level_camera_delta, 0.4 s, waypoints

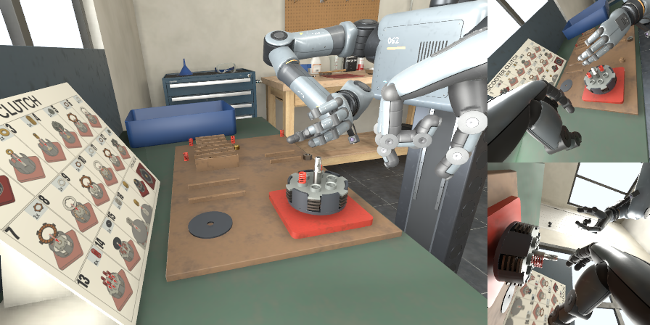R 105 162 505, -91 29 -29, 19 -33 -93, 85, tips 17 -5 124, 28 94 125, 6 99 124, -13 40 67. L 183 124 281, 0 100 0, 82 -1 -57, 21, tips 17 -21 123, 26 -72 125, 6 -44 75, -13 -41 66. Base. Camera 310, -2 38 92, 100 6 0

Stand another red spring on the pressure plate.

R416519576513500460467t500518500i498481500m500481500r500500500 L500500501500500500499t500500500i500500500m500501500r500500499
